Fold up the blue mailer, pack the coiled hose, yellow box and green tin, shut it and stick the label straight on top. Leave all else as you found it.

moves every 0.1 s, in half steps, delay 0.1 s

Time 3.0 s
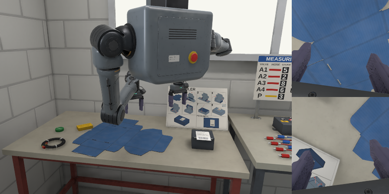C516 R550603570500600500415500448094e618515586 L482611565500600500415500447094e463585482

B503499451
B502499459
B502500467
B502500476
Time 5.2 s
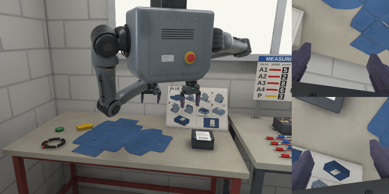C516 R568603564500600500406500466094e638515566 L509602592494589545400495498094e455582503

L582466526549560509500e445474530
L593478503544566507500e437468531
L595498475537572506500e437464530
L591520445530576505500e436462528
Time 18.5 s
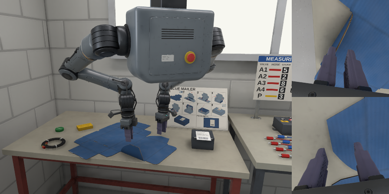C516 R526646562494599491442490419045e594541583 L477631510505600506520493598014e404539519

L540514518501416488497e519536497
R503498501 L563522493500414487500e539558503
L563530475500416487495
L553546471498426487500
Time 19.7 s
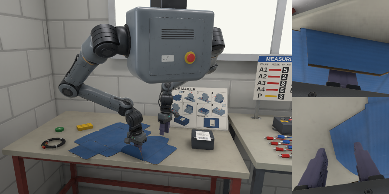C516 R529646560495600493440491420045e596541582 L492653510510598514420500560000e409558508

hold
hold
hold
R499520498 L499514503
R497538495 L497516504
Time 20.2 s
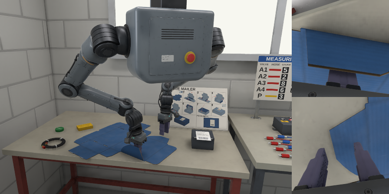C516 R529646560495600493440491420045e596541582 L492653510511598514420500560000e409558508

R498536492 L496518506500500500500
R500526496 L495518507
R496514496 L494520510
R492504488
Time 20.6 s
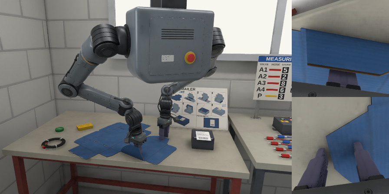C516 R529653559495600493440491420045e594546581 L492653510511599513420501560000e409558508

R487506484e487504500 L493522513
R482502478
R485494479
R488482486
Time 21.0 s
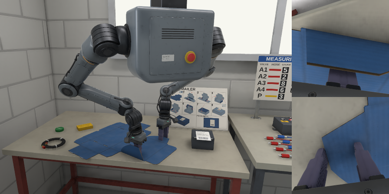C516 R527653558496600495440494421048e591546581 L492653510511599512420502561000e409558508

R487470482
R484464477496500504507
R479464472
R479470472
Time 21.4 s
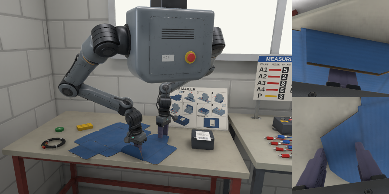C516 R527648557496600495439494421049e592544582 L492653510511599512420502561000e409558508

R496496496
R513526518
R515542521e517506494
R509542513
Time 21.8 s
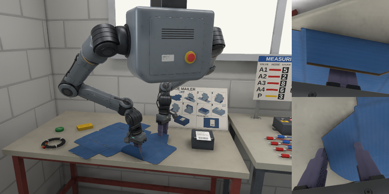C516 R527647557495600494440492421046e594544582 L492653510511599512420502561000e409558508

R498522501500500500500
R492498488
R487478487
R486468485
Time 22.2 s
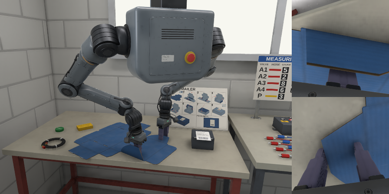C516 R528652557495600493440492421047e593545581 L492653510512599512420502561000e409558508

R478466475
R472468467
R463470454497500504506
R452474441
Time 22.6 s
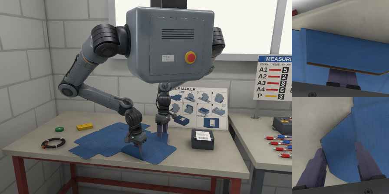C516 R525645555497600495439494421049e590544582 L492653510511599512420502561000e409558508

R453484438e451512500
R458492447
R463508454
R465524457500500500510
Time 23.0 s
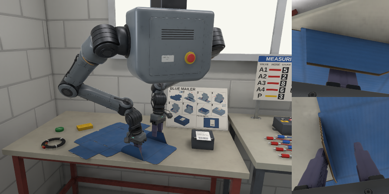C516 R516641542495600494440492421045e580547582 L492653510511599512420502561000e409558508

R473536464
R480540474498500501500
R488536486
R493526495
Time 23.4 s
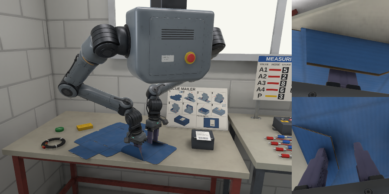C516 R510648534495600493440492421045e572553578 L492653510512599512420502561000e409558508

R498514501500500500494
hold
hold
hold
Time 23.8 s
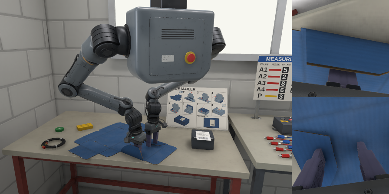C516 R509651533495600494440492421053e571555577 L492653510512599512420502561000e409558508

hold
hold
R498476501
R504448507e510470520 L494520510
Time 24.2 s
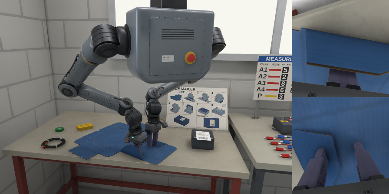C516 R510651534496600494440493421046e571555577 L492653510511599512420502561000e409558508

R513432522 L496516509
R517428525 L496510506
R513438516 L497502504
R505454506500494500500e493458521 L499492503
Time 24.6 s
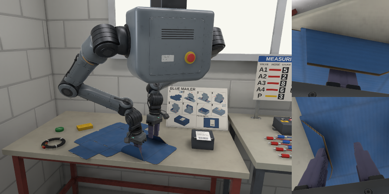C516 R512637537495600493440491421045e574548582 L492653510511599513420501560000e409558508

R518486487505466502500e482462518 L500470500
R531516469509434504500e489488505 L500452504499498498500
R540528460509422504500 L488466521487480484500
R541528461511420504500e504520489 L478490540478466471500
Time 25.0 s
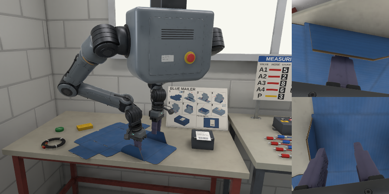C516 R516633534494600495463493407045e573542585 L491646511511598513420501560000e408557508

R535526462513420503500 L479516533485474479500
R537528459512420501500 L493536513
R543528461511420499500 L504538500
R541526461511420499500 L502528499e505506502
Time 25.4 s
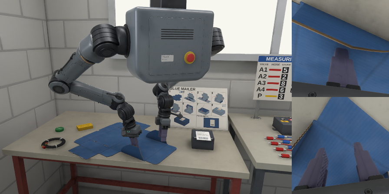C516 R525639526494600500524502403045e572546582 L488649516523597506412518544000e401553502

R537526463511420499500e508532480 L498520501
R537526466510426497500e528544475 L498516501
R527518478506454499500e519526484 L500514500
Re506508495
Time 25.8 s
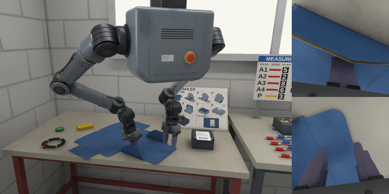C516 R534645517493600505575508434045e573552579 L488653516524597506412519544000e402554502

hold
hold
R496518502e518514491 L499514498
R494536505e530522485 L498516496
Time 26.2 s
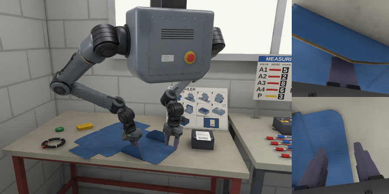C516 R535646516493600505579509440045e574553578 L488653516524597506412519544000e402554502

R496536506e521516487 L498518492
R496526504e506506495 L497520490
R495516503500500500500e499502498 L496522488
R493506504 L497524486
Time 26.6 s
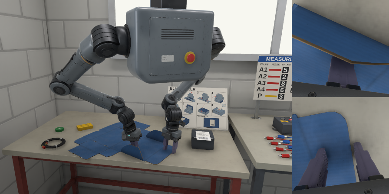C516 R533653518493600505579509440045e578556576 L488653516524597506412519544000e401554502

R488504508
R483502511
R483492511
R485480510
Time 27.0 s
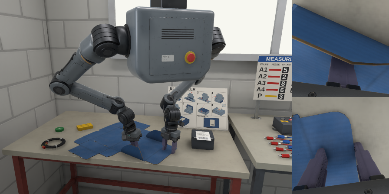C516 R532653519494600504579507440047e577556576 L488653516524597507412518544000e401554501

R483470511
R479464513
R474462515
R473466513
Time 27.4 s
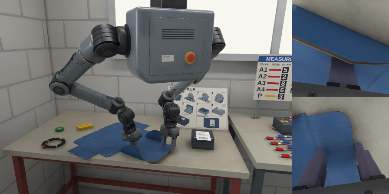C516 R531648520495600504580507440048e576555577 L488653516523597507412518544000e401554501

R496494496503502505507
R519524479503502505500
R521540476e520514490
R513542487
